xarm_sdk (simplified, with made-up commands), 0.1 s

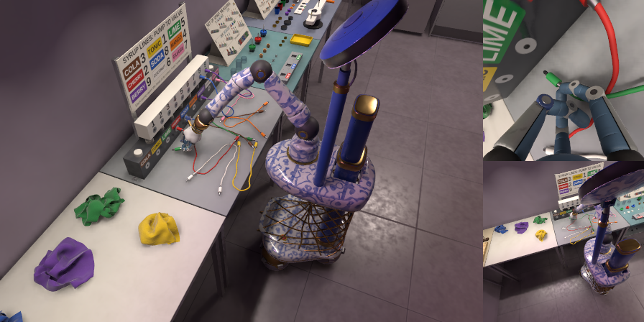R 632 181 886, 52 17 -84, -80 -27 -54, 10, tips 0 27 100, 5 -1 142, -6 -1 143. Base. Camera -143 1226 2169, 27 -62 -74, -92 -39 -1
arm.set_servo_cartesian([631.6, 180.7, 886.2, -147.1, -0.2, -71.6])
arm.set_gripper_position(58)
arm.move_thumb(0.0, 27.3, 100.1)
arm.move_index(4.8, -1.2, 142.2)
arm.move_middle(-6.2, -0.6, 143.3)
base.move(0.0, 0.0, 0.0)

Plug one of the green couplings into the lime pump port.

arm.set_servo_cartesian([630.8, 179.9, 877.8, -147.1, -0.2, -70.2])
arm.set_gripper_position(85)
arm.move_thumb(0.0, 27.3, 99.1)
arm.move_index(-8.7, -4.9, 133.6)
arm.move_middle(7.5, -1.4, 135.8)
